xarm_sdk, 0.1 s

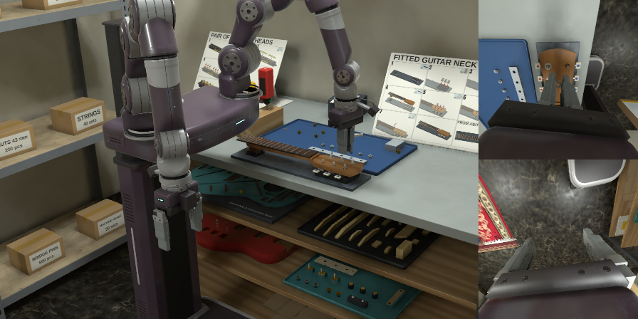R 301 -338 86, 0 0 -100, 0 100 0, 94. L 372 276 105, 0 1 -100, -22 -98 -1, 14. Base. Camera 1188 -1164 767, -60 70 -39, 77 63 -5
right.set_servo_cartesian([300.9, -338.0, 86.3, 180.0, -0.1, -180.0])
right.set_gripper_position(850)
left.set_servo_cartesian([372.0, 276.5, 105.1, -179.5, 0.4, -12.5])
left.set_gripper_position(130)
base.move(0.0, 0.0, 0.0)

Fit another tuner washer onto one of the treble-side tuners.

right.set_servo_cartesian([300.7, -338.1, 86.2, 180.0, 0.0, -180.0])
left.set_servo_cartesian([389.8, 257.7, 99.2, -179.8, -0.1, -12.8])
left.set_gripper_position(88)
